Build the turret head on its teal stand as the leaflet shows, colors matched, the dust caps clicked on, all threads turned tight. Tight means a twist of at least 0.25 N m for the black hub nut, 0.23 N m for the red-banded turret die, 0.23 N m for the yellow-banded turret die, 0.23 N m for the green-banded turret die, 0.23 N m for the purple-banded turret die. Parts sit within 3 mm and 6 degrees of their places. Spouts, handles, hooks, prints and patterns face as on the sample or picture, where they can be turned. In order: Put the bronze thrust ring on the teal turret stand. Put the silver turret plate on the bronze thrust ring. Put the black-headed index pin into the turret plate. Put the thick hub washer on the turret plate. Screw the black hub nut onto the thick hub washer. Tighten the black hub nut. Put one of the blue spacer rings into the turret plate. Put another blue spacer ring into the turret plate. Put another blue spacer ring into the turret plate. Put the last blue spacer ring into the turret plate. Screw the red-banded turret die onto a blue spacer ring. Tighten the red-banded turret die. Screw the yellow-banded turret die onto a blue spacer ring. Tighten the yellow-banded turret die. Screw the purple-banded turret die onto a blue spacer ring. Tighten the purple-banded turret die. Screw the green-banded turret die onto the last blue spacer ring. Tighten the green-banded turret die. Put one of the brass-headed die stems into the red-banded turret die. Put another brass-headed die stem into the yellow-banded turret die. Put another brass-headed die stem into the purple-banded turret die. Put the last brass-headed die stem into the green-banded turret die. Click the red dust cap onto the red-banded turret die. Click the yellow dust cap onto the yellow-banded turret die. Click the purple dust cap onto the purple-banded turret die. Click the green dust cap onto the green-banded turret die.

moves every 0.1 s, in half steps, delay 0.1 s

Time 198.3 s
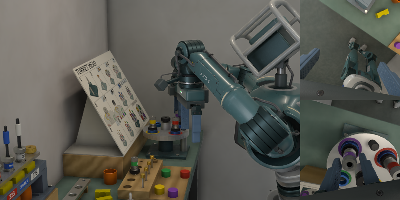C513 R531627749499600500540501408034e603589761 L528590560500600500483500599110e564570503

R499500498502376499500
R500500500502376499500
R500500500499376498500
R500500500499376498500
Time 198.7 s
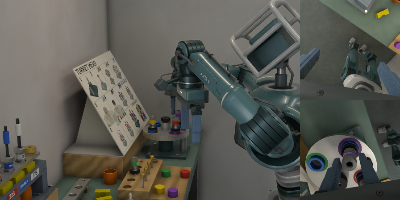C513 R531627749499600500596501473034e603589761 L528590560500600500483500599110e564570503

R500500500500376500500
R500500500500374500500e497496499
R500500500502376499500
R500500500502392499482
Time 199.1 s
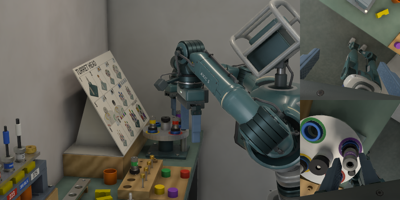C513 R531627749500600498581501559034e603589761 L528590560500600500483500599110e564570503

R500500500500476500500
R500500500500566500500
R499500498498614501500
R499500498499622503500e504496500
